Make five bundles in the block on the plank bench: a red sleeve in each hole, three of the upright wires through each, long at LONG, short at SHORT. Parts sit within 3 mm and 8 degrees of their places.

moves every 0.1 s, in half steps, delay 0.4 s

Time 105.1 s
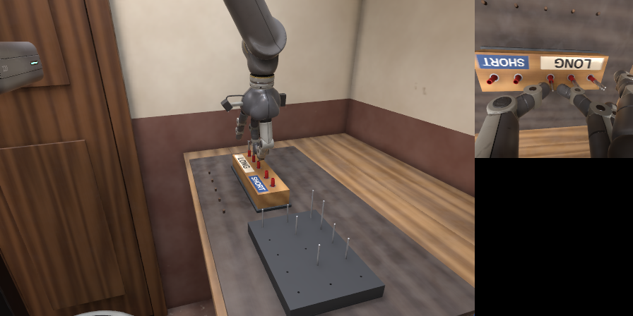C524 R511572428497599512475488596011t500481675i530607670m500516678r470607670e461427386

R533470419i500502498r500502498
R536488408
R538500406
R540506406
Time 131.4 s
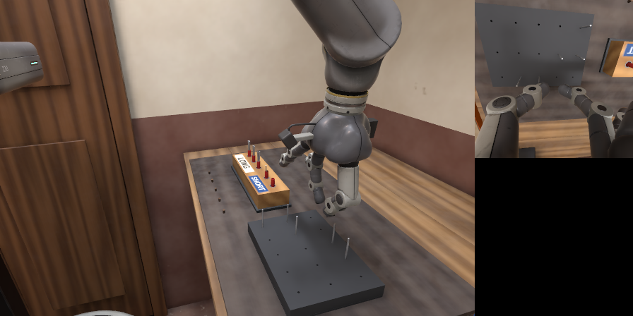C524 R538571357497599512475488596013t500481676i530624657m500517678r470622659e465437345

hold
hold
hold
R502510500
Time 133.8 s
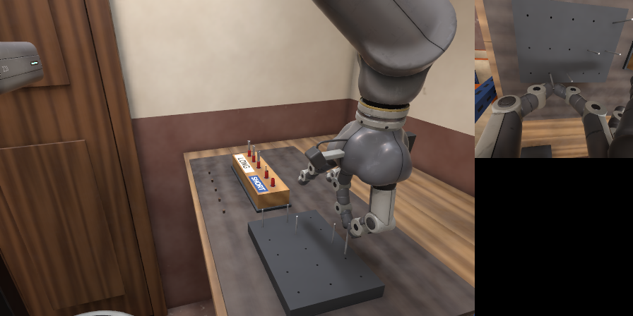C524 R543570345497599512475488596000t500488675i530619662m500508677r470616665e466445339

R459494596i500492505r500492505
R459504596t500505498i500492505r500492505
R459508596i500492504r500494503
R459508596i500493504r500497501
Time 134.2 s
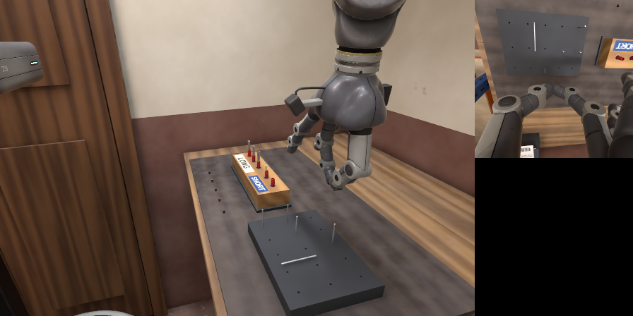C524 R538557356498599512475488596000t500489675i530611668m500506677r470609669e461429344

R459510596t500501500i500495502m500497499
R461510596i500503498m500498499r500503498
R460510594t500501499i500508496r500506496
R463512586t500501499i500510495r500508496
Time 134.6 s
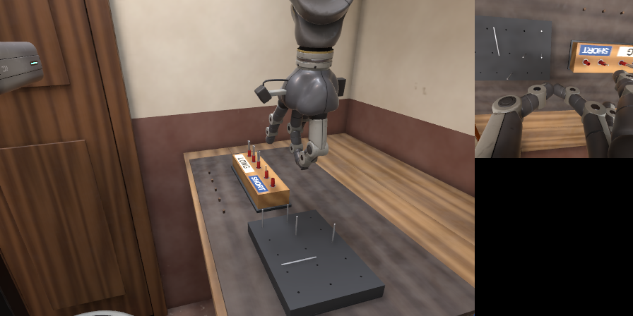C524 R529557378497599512475488596000t500489675i530601673m500507677r470600674e459422355

R472514562i500508496r500507496
R483514539i500505497r500505497
R494510517i500503498
Ri500502498r500502499
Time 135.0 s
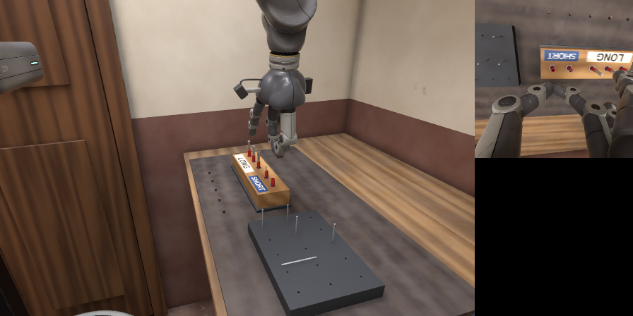C524 R519560402497599512475488596000t500488675i530603672m500508678r470603672e458419366

hold
hold
R500482498i500502499m500498499r500502499
R503464492t500497500i500508495m500503500r500507495
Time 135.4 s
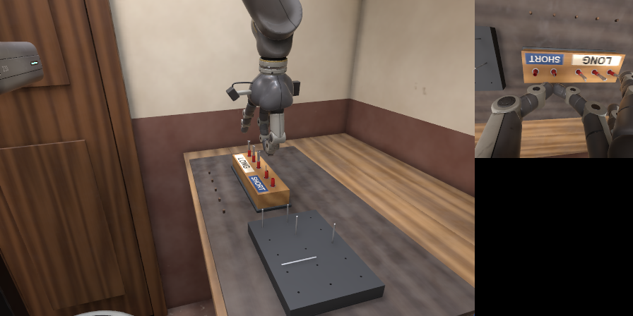C524 R515562409497599511475488596000t500487675i530609669m500508677r470609669e458420372

R515464462t500494501i500511492m500508501r500512491
R531480429t500493501i500512490m500509501r500512490
R542504408i500508493
R543522403
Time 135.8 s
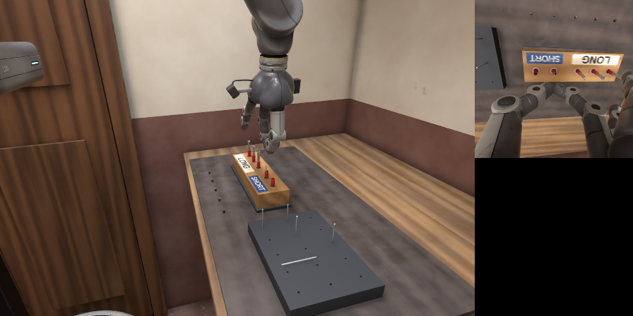C524 R516559409497599512475488596000t500487675i530611667m500508677r470611667e458419371

R542532406t500499500
R542536406
R542538406
R542538406
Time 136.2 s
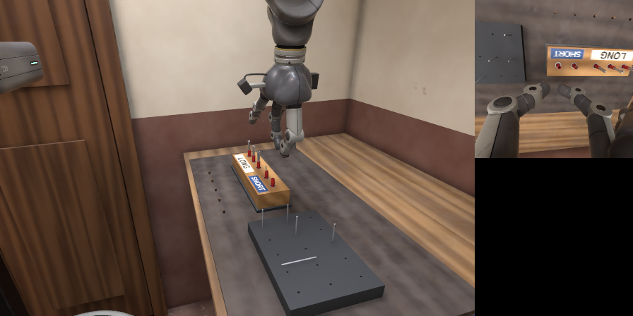C524 R523557392497599512475488596012t500481676i530623658m500517678r470623658e457418363

R540538410
R537538416
R526532438
R515526462
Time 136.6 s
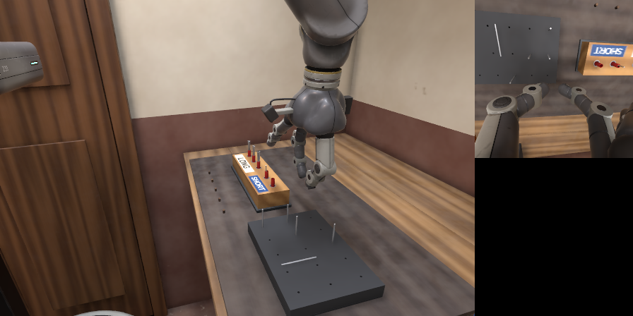C524 R532565371496599512475488596013t500481676i530624657m500517678r470624657e462428352

R508514483
hold
hold
hold
